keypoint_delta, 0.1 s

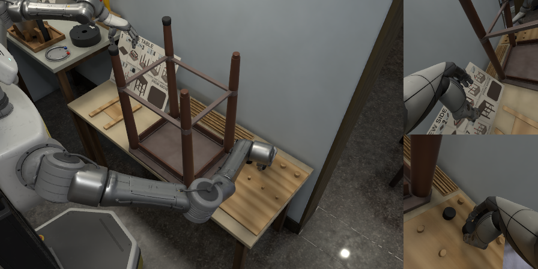R 250 1162 886, 0 100 0, 47 0 88, 27, tips 15 30 134, 25 72 136, 6 73 135, -11 66 131. L -346 865 1320, 0 100 0, -98 0 -20, 65, tips 12 -10 134, 25 -91 135, 7 -91 135, -12 -92 131. Base. Camera 1218, 0 74 67, 100 0 0

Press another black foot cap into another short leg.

R500438499507501516493501489t502527491i498483495m500489496r500500500 L500500500495500499504500501t500500500i500500500m500500500r500500500 B500500500
